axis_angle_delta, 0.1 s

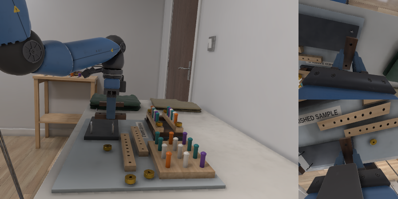R 428 62 877, 0 0 -100, -28 -96 0, 29. L 484 254 877, 0 0 -100, 28 96 0, 29. Base. Camera 232 -641 1067, 43 89 -18, 90 -42 7

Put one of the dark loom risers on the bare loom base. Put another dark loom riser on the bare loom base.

right position: -0.7 0.2 0.1; rotation: -0.12 0.99 0.00 0.5; gripper: 0.0
left position: -0.7 0.1 0.1; gripper: 0.0
base: 0.0 0.0 0.0
